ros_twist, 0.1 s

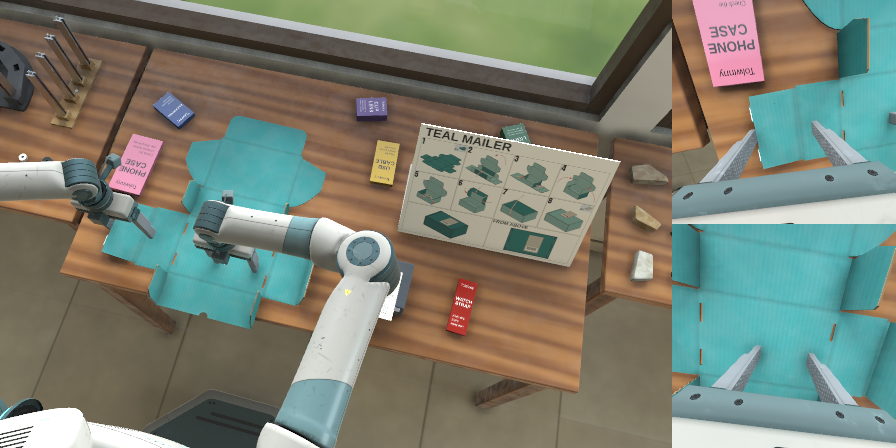R 540 25 15, 0 0 -100, 1 -100 0, 84. L 553 298 29, 0 -8 -100, 0 -100 8, 101. Base. Camera 174 -322 1368, 36 10 -93, 25 -97 0

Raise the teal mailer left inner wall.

right_twist: {linear: {x: -0.003, y: 0.004, z: 0.000}, angular: {x: 0.00, y: 0.00, z: 0.00}}
right_gripper: {position: 0.084}
left_twist: {linear: {x: 0.008, y: -0.033, z: 0.111}, angular: {x: -0.60, y: 0.03, z: 0.00}}
left_gripper: {position: 0.096}
cmd_vel: {linear: {x: 0.000, y: 0.000}, angular: {z: 0.00}}
